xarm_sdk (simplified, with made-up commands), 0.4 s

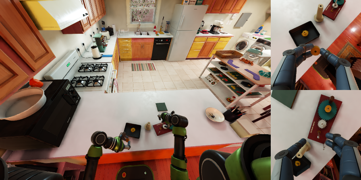R 450 -258 1060, 16 -8 -98, -79 -61 -8, 52, tips 0 -35 146, 12 34 147, -12 34 147. L 321 51 1079, 36 -45 -82, -76 -65 2, 15, tips 0 18 145, 12 -14 145, -12 -15 145. Base. Camera 127 10 1808, 69 -5 -72, -6 -100 1
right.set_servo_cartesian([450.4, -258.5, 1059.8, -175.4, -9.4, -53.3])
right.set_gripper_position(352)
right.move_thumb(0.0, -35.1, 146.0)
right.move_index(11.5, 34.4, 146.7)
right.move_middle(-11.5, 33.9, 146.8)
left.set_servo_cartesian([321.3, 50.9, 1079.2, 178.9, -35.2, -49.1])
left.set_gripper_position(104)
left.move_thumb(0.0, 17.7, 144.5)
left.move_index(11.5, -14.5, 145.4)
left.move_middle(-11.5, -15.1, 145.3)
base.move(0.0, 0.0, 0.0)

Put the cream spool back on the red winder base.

right.set_servo_cartesian([444.8, -218.6, 1059.4, -174.0, -18.4, -36.4])
right.move_thumb(0.0, -35.3, 146.0)
right.move_index(11.5, 33.9, 146.7)
right.move_middle(-11.5, 34.5, 146.7)
left.set_servo_cartesian([321.7, 50.5, 1079.3, 178.9, -35.2, -49.1])
left.set_gripper_position(0)
left.move_thumb(0.0, 8.8, 141.7)
left.move_index(11.5, -5.5, 141.8)
left.move_middle(-11.5, -7.7, 142.9)
base.move(0.0, -0.1, 0.0)
